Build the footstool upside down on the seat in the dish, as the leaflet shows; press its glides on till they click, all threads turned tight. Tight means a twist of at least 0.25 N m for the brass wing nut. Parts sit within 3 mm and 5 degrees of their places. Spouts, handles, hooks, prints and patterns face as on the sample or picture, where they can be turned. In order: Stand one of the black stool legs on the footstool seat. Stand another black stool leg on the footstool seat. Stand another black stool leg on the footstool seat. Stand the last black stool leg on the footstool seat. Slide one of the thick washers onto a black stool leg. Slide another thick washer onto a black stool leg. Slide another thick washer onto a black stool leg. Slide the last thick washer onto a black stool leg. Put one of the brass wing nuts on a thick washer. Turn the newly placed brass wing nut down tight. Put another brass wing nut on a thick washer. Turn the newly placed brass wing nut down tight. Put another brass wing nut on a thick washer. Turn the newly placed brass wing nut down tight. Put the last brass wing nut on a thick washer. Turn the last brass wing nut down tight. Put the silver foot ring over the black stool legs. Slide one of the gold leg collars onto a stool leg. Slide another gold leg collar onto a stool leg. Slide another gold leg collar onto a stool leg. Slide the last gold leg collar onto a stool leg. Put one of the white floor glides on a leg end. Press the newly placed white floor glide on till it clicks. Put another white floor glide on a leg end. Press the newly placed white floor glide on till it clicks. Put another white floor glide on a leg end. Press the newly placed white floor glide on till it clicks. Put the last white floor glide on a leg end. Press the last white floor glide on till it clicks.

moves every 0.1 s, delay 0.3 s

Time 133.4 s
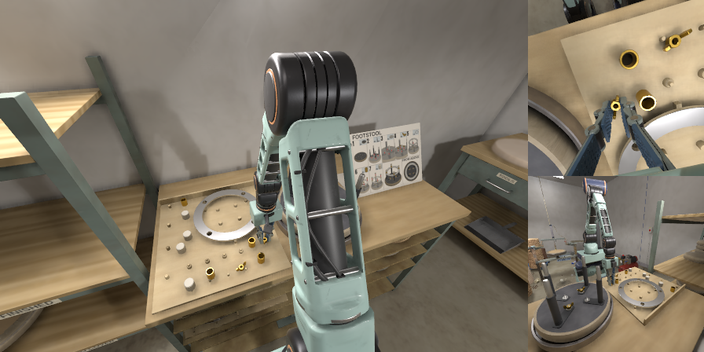C537 R502660366498600505405500467016e513517315

R501489501500501500500
R504476502500504500500
R512465508500509500500
R522459516500513500500
R533460524499517500500
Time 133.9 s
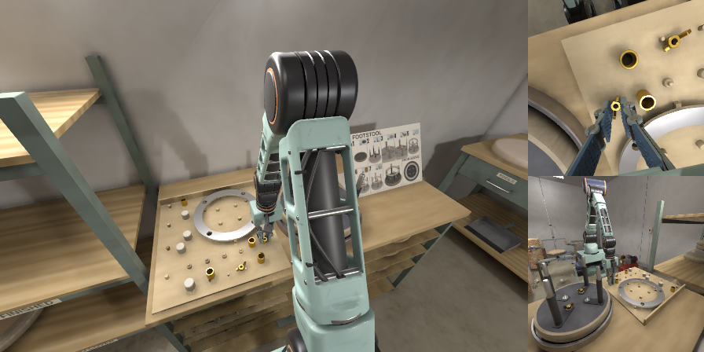C537 R502660366499600505405500467016e513516313

R540464529499520500500
R544468531500521500500
R546472531500522500500
R550477530500523500500
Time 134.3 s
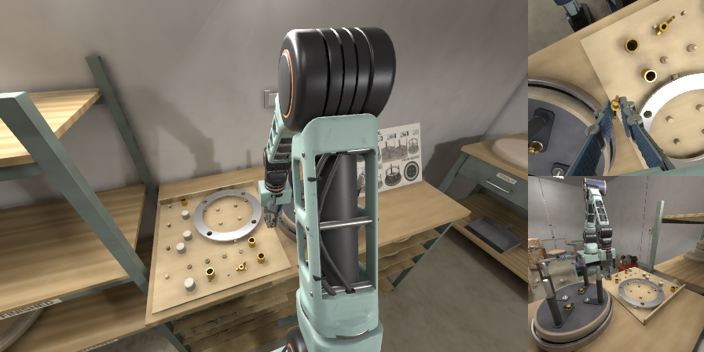C537 R509644371499600505402500482016e517511306

R553483527500524500500
R556493522501523499500
R558502517501521499500
R556511513501518500500
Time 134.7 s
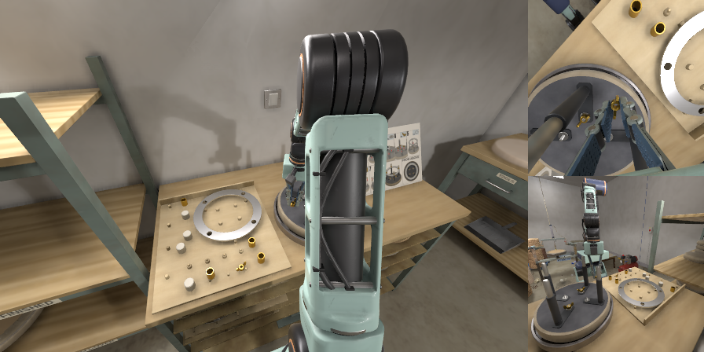C537 R531629386500600504402500519016e521513309

R551516510500515500500
R542516508500512499500
R530515506501508499500
R520512503501504499500
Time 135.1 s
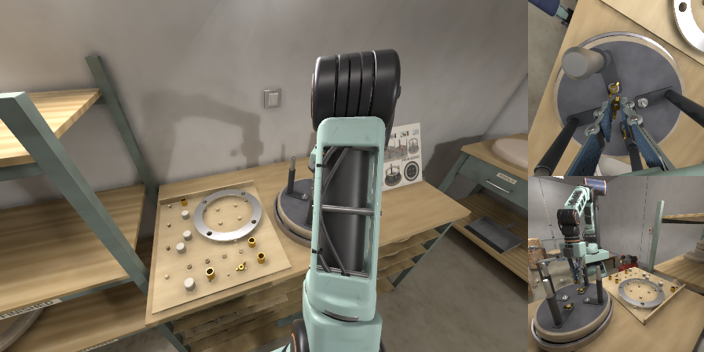C537 R553628393502600504412500547016e528518317

R511508501
R504504501
hold
hold
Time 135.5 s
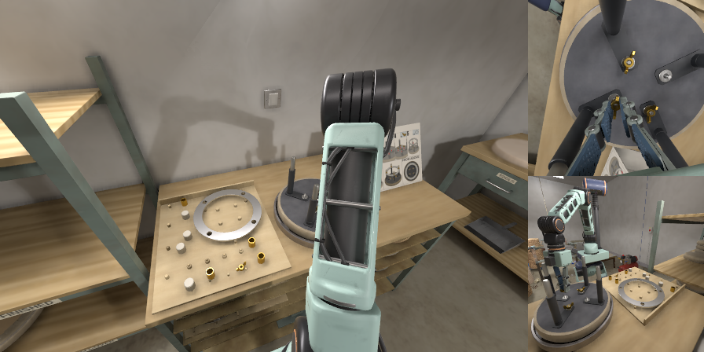C537 R570636396502600504420500560016e533524324

R499502501
R499504502
R499506501
R500506500
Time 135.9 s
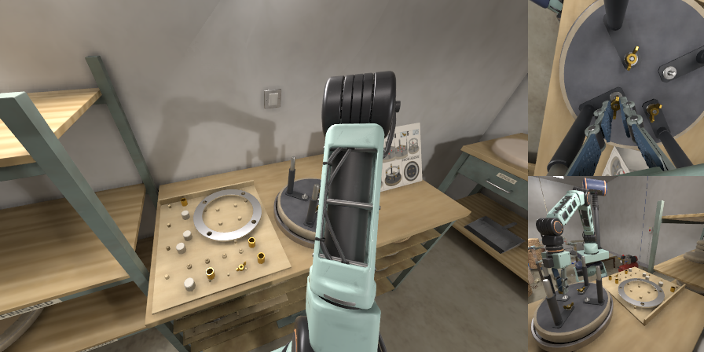C537 R571637396503600504420500560016e534524325

R500506500500501500500
R500505500
R500505500
R500505500
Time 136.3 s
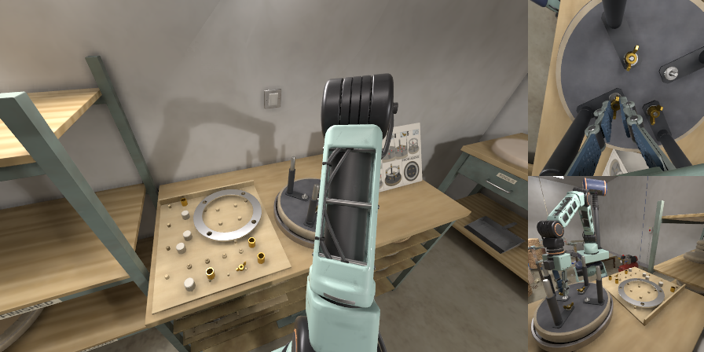C537 R571639397503600504420500560016e534525326

R500505500
R500504500
hold
hold
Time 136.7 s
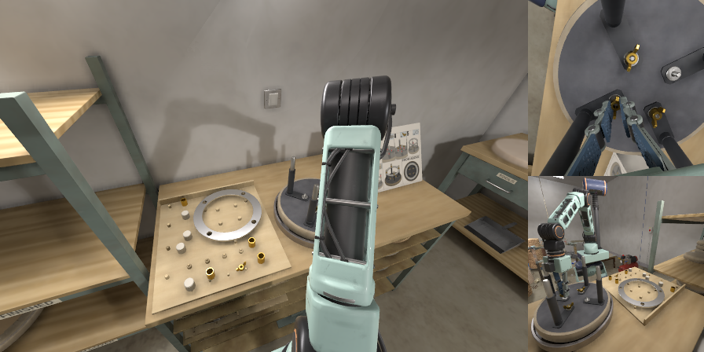C537 R571641397503600504421500561016e534526327

R500501500500500500510
hold
hold
R500500500
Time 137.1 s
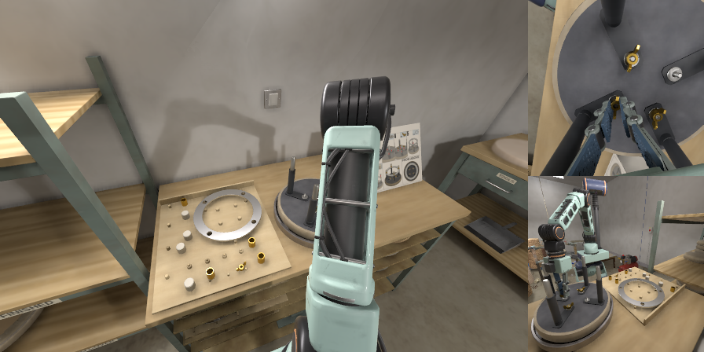C537 R571642397503600504421500561016e534527327

R499493500499506496500
R498482501497517490500
R493480508495524486500
R488489519492527484500
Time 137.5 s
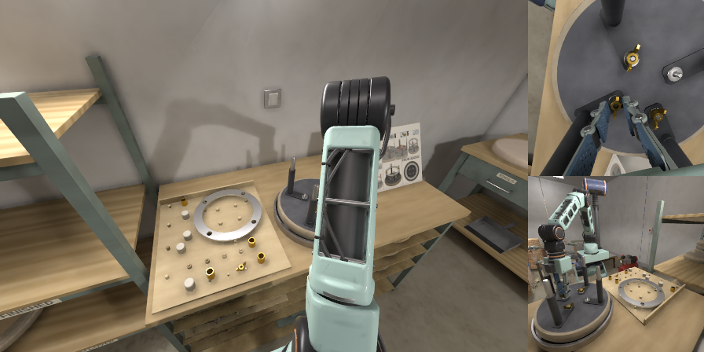C537 R571642397503600504421500561026e534527327

R488499521493522487474
R493502512
R500500502499503498500
R501499499
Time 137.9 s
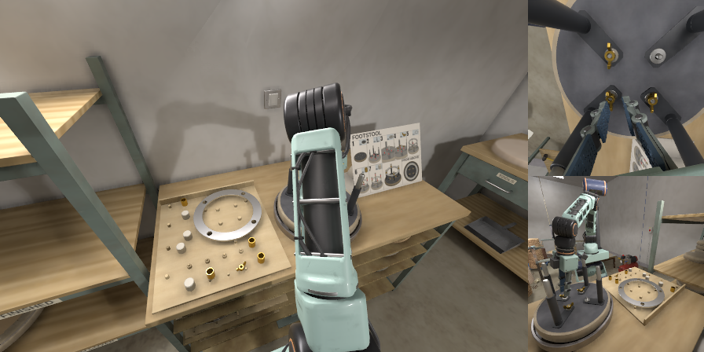C537 R568636401520598493445517581026e521531332

hold
hold
R502506501
R506516503
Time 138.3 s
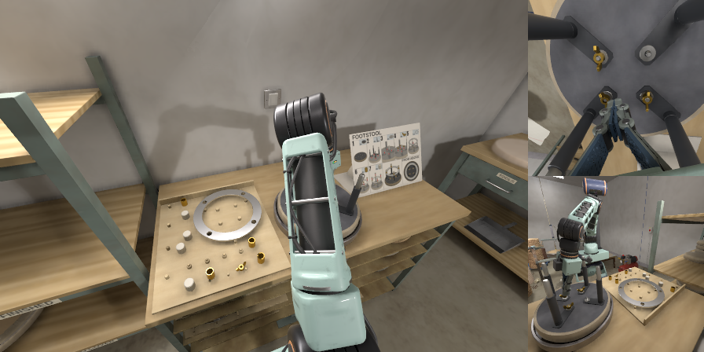C537 R566636403525596487454523586000e518536336

R513518502
R521510499
R523502490
R520500479
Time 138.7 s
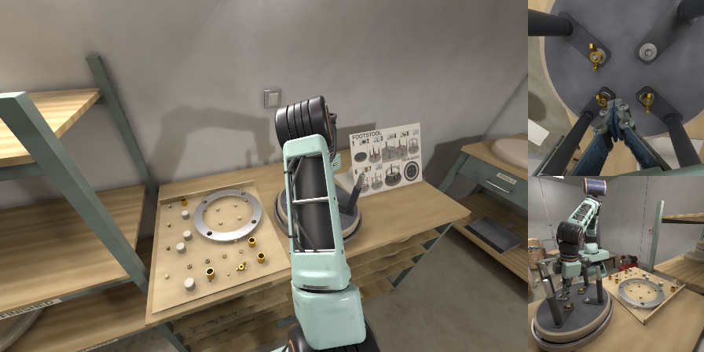C537 R568640404525596487454524586000e519538337

R511500473500500500500
R497500472e491482486
R482500478
R472500484
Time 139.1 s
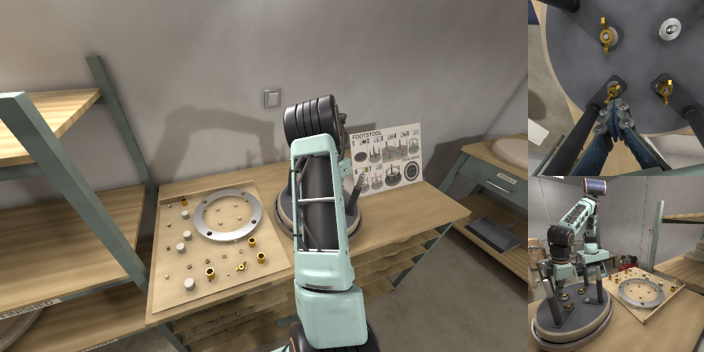C537 R577642398525596488454523586000e522537337

R471501495
R475500513
R483501525
R490501530
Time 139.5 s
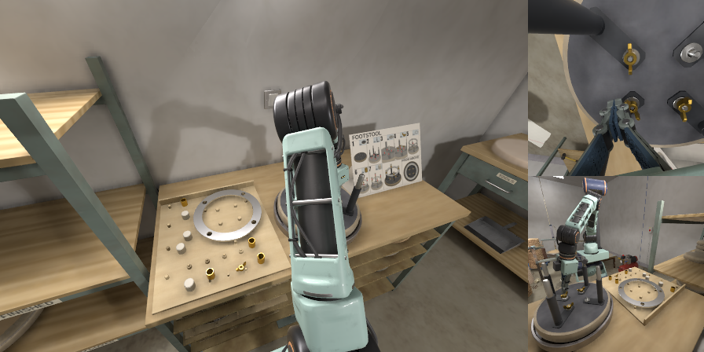C537 R569642390525596488454523586000e517530331

R504500528
R519500522
R527500512
R528500499
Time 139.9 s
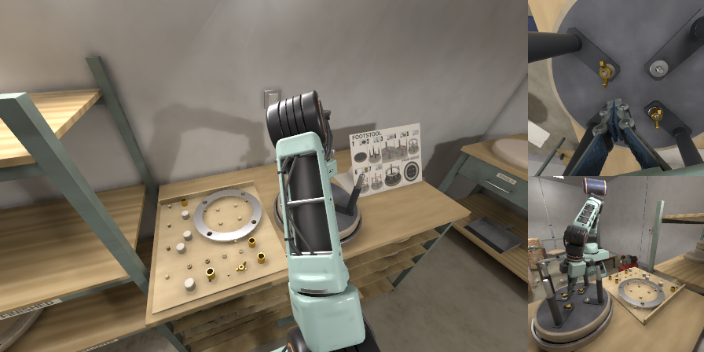C537 R563642400525596487454524586000e515535335

R524500485
R520500475
R509500471
R491500473
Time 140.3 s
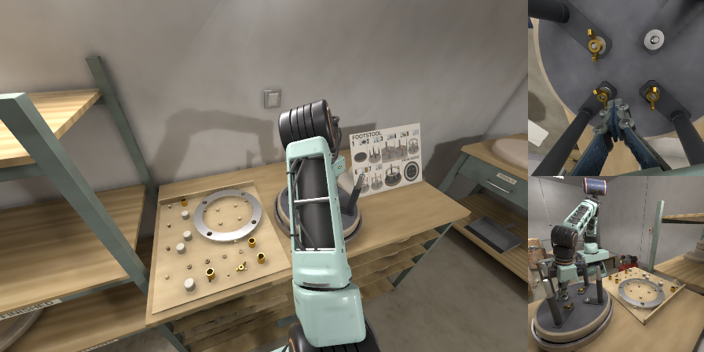C537 R572643404525596487454523586000e520540339

R477500481
R471500489
R472501501
R476501516
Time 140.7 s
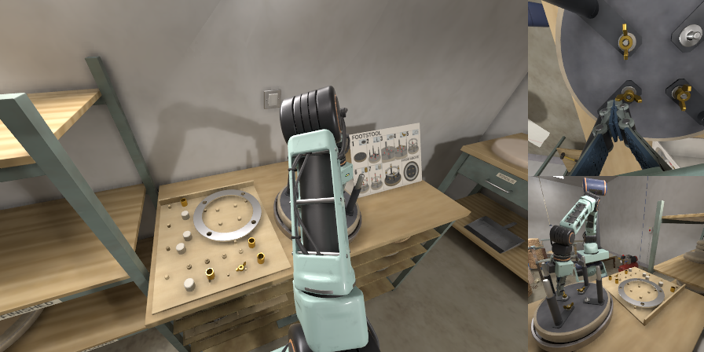C537 R574642392525596488454522586000e520533333

R486501526
R496501530
R510501526
R522500520
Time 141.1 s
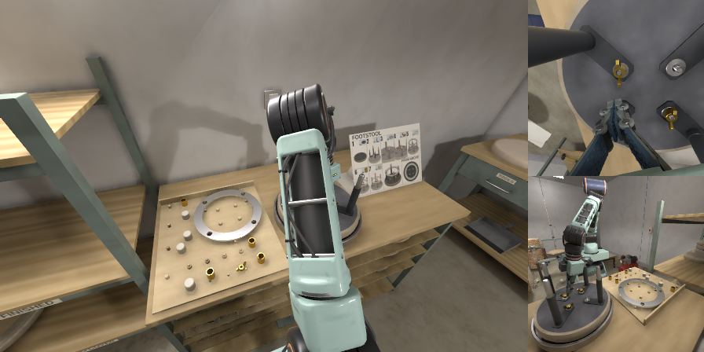C537 R564643395525596488454523586000e515532332

R528500509
R528500493
R521500479
R515499472
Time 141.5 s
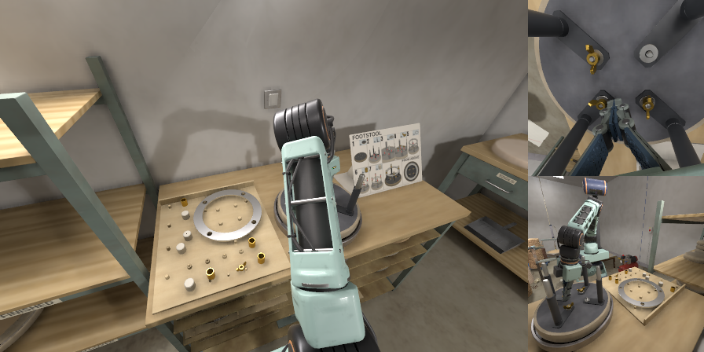C537 R569643405525596487454523586000e518539339

R504500470
R487500476
R474500485
R470501494
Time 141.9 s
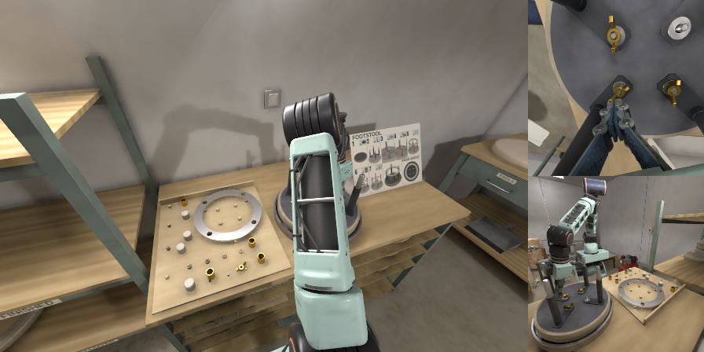C537 R577643396525596488454523586000e522536336

R473501508
R478501520
R489501527
R502500528
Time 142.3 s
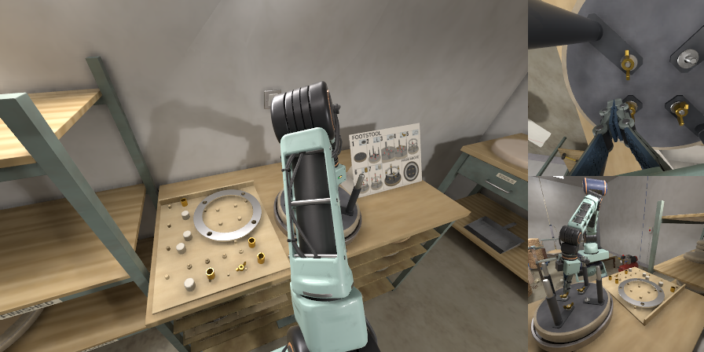C537 R567643391525596488454523586000e516530332

R517501523
R527500517
R529500505
R525500488
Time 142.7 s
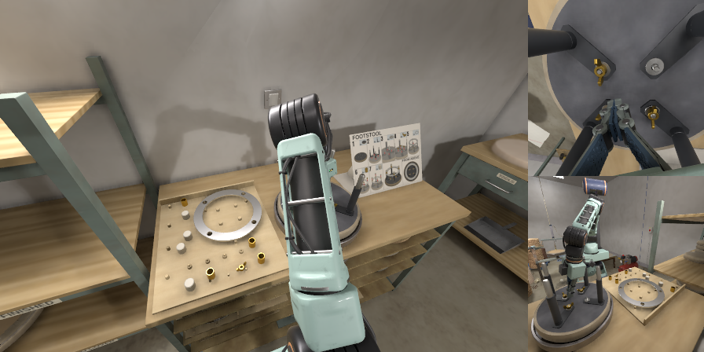C537 R565643401525596487454524586000e516536336

R518499476
R511499470
R498500471
R482500478
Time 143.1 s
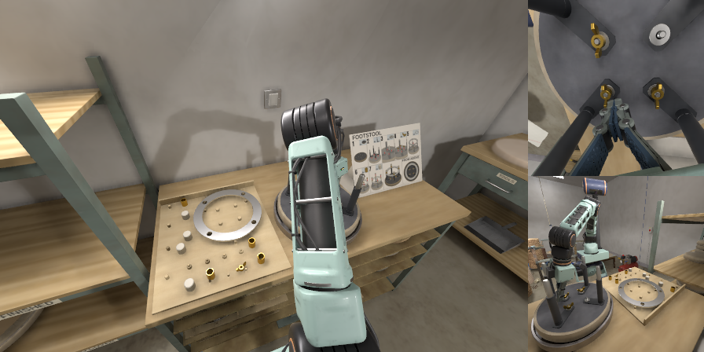C537 R575643401525596488454523586000e522539339

R473501488
R471501500
R474501514
R480501524
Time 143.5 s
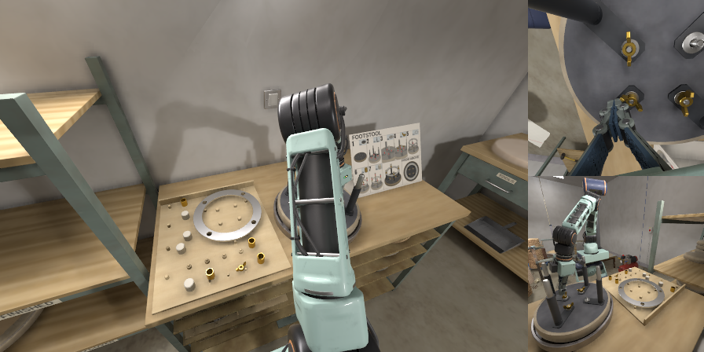C537 R572643391525596488454523586000e519531332

R491501528
R508500527
R522500520
R529500513
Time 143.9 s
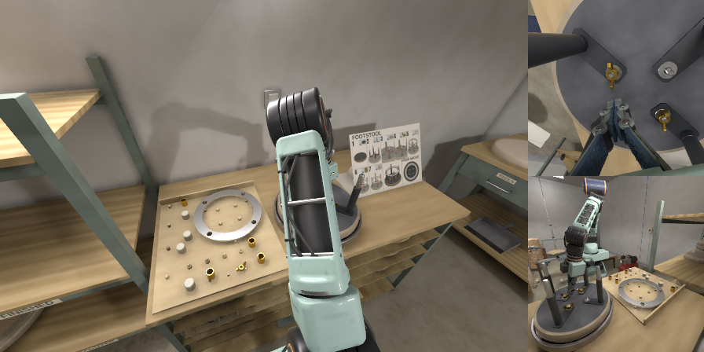C537 R563643396525596488454523586000e515533334

R526494506503500503500
R514484501505500508500
R501482492506499511534
R491490478506499513500
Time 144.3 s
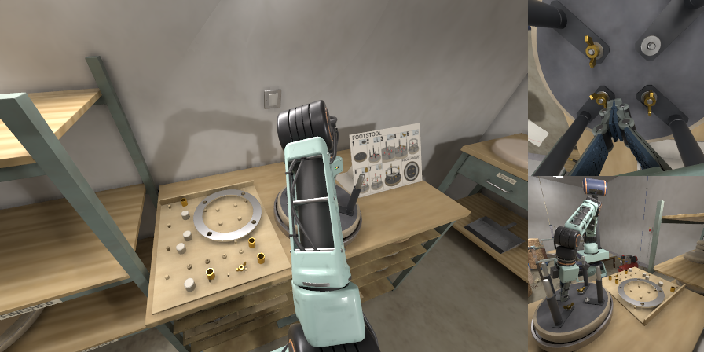C537 R570643404525596487454524586000e520540339

R490498477505500510500
R495499488
R498500498500500501500
hold
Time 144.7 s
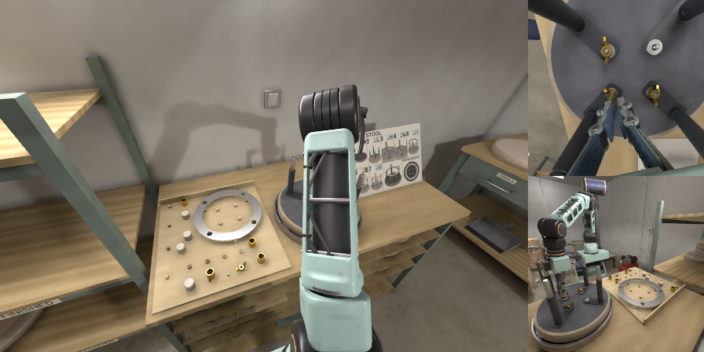C537 R572638400510599495451509587008e528531332

hold
hold
hold
R500508500500496500500
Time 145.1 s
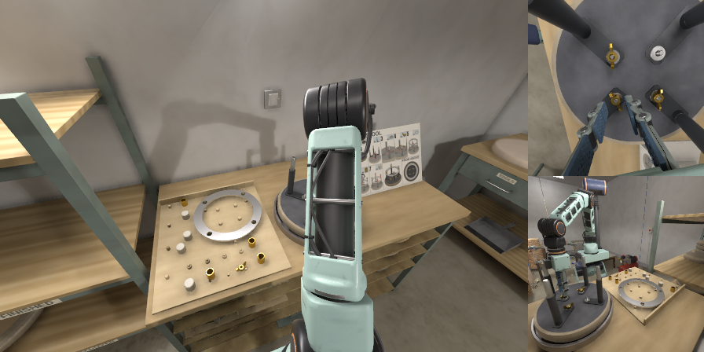C537 R570638397506600497451505587034e529528329

R500515500500493501500
R501516499500494501500
R501510500500498500500
R500505500
hold
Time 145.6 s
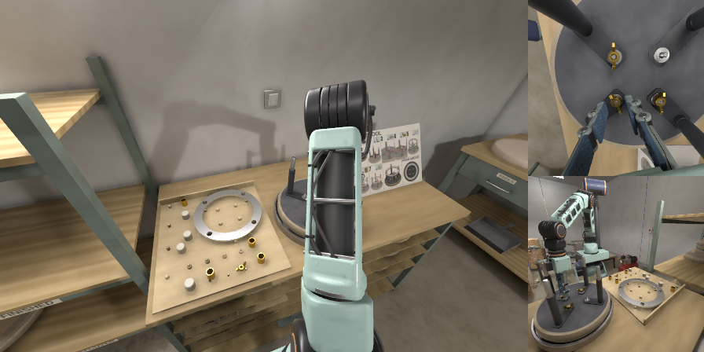C537 R570641397506600497446505584034e529529330

hold
R500500499500500500466
hold
hold
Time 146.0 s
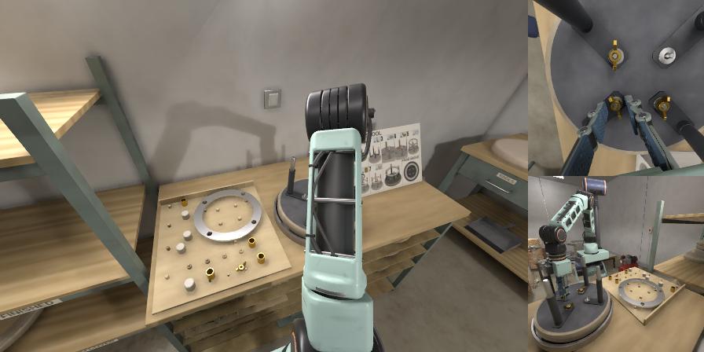C537 R571644397506600497445505583034e530530331

hold
hold
hold
R500500500500504500500
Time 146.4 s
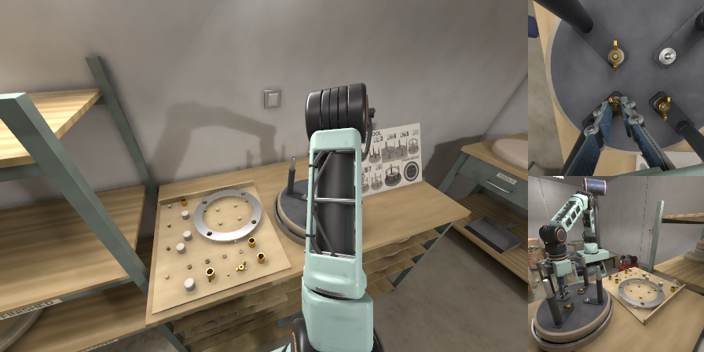C537 R570644397506600497445505583017e530530331

R500500500501523499500
R500500500502542499500
R500500500502547498500
R500500500502544499500
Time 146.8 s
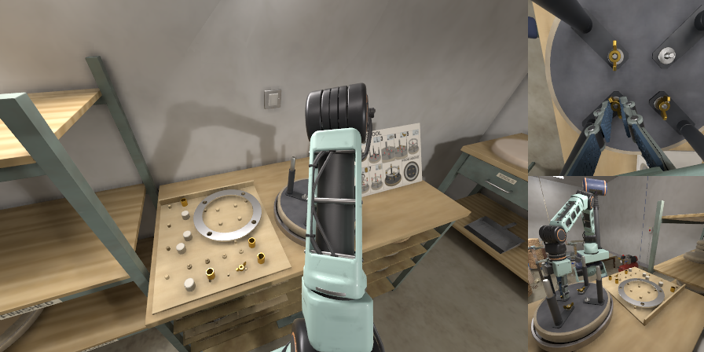C537 R571644397505600497447505584016e530530331

R500500500502535499500
R500500500501527499500
R500500501501516499500
hold
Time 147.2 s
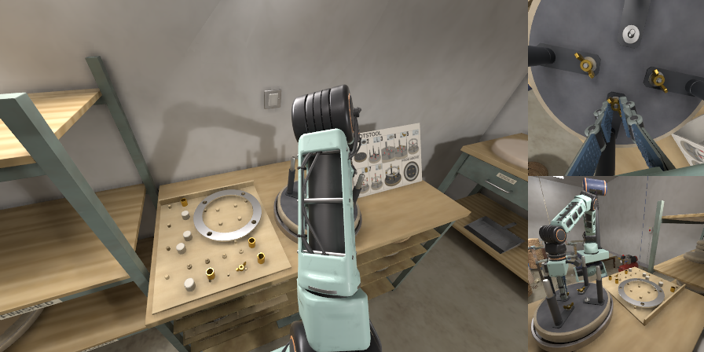C537 R571644397506600497499503600016e525532333

hold
R500500501500503500516
hold
R500500500
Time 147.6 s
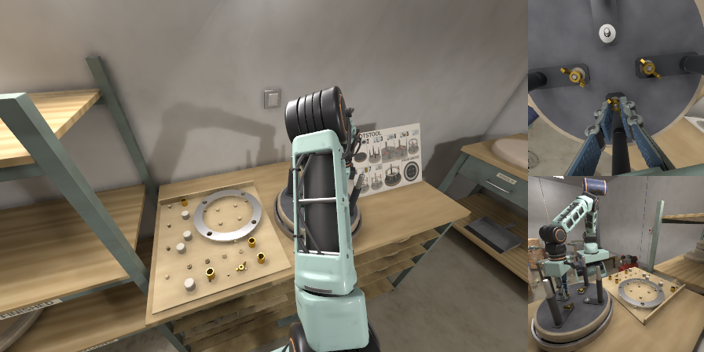C537 R571644397505600497529501596016e523533334

hold
R500498499
R500489500
R499478500500498500500
